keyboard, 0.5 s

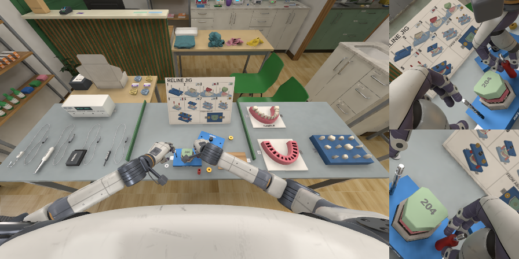R 22 655 308, 0 100 -1, -27 1 96, 13, tips 15 31 124, 24 60 126, 6 59 125, -10 43 56, -22 41 51. L -124 592 271, 14 96 26, -43 30 -86, 28, tips 15 -25 124, 24 -68 125, 7 -68 125, -10 -40 66, -21 -39 60. Base. Head 0 54. Camera 712, 0 81 58, 100 0 0

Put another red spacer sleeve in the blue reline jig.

R> d2 r52 w1 q1 z27 thumb 0 -13 0 index 0 16 0 middle 0 17 0 ring 0 -3 7 little 0 -2 6 L> d95 f26 s44 q7 l9
